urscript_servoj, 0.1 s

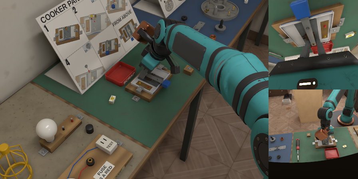R joints 61 13 98 19 53 -49, 483 -652 46, 36 -14 -92, 36 93 0, 24. Camera 335 143 788, 16 -68 -72, -97 -23 0
servoj([1.0691, 0.2262, 1.7074, 0.3240, 0.9204, -0.8615])
rq_move(200)

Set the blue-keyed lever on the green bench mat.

servoj([1.0689, 0.2241, 1.7119, 0.3220, 0.9116, -0.8635])
rq_move(249)
